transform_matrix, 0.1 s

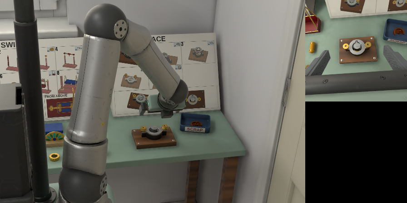R 327 392 156, 0 71 -70, 100 0 0, 110. Camera -40 -990 995, 21 85 -49, 98 -22 4
matrix: -0.002 1.000 0.003 0.327 0.700 -0.001 0.714 0.392 0.714 0.004 -0.700 0.156; gripper: 0.110

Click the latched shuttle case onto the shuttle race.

done
